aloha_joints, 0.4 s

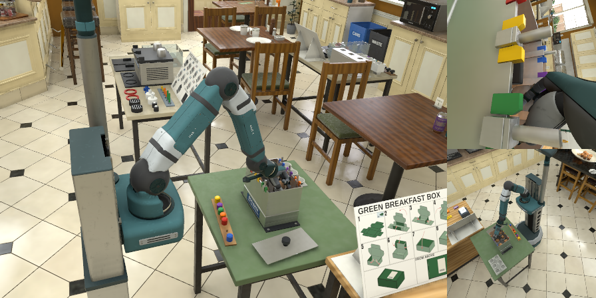R joints -13 38 121 -30 -46, 609 114 135, 44 -34 -83, 67 74 5, 27, tips 15 18 124, 15 76 126, 6 44 74. Torso joints 677. Base. Camera -90 -942 1033, 32 80 -51, 94 -34 5
[-0.229, 0.657, 2.112, -0.516, -0.796, 0.28, 0.015, 0.018, 0.124, 0.015, 0.076, 0.126, 0.006, 0.044, 0.074, 0.677, 0.000, 0.000, 0.000]

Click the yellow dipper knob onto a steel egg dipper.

[-0.229, 0.518, 2.134, -0.397, -0.796, 0.28, 0.015, 0.018, 0.124, 0.015, 0.077, 0.126, 0.006, 0.044, 0.074, 0.677, 0.000, 0.000, 0.000]
